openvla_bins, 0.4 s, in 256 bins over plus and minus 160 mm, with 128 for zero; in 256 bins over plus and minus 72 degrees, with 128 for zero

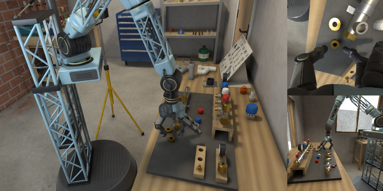R 133 176 989, 7 86 50, 100 -8 1, 45, tips 0 -35 176, 30 122 159, 0 33 178, -30 125 157. Base. Camera 733, -7 -86 -51

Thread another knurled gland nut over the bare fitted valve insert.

130 143 138 128 128 128 77 128 128 128 128 128 128 128 128 128 128 128 128 128 128 128
